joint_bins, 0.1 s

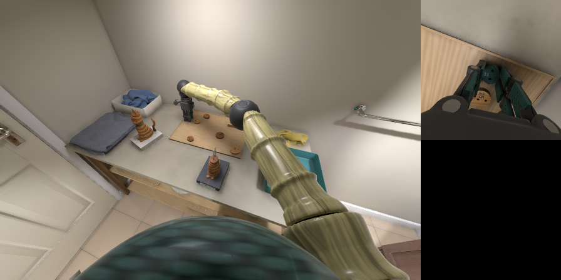R joints 89 -10 75 36 101 80 -33, 935 221 30, 1 0 -100, 98 -20 0, 32. Torso joints 607. Base. Head 4 46. Camera 130 5 656, 69 5 -72, 7 -100 0

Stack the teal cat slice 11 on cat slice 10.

129 129 128 129 128 129 128 0 128 128 128 128 128 128
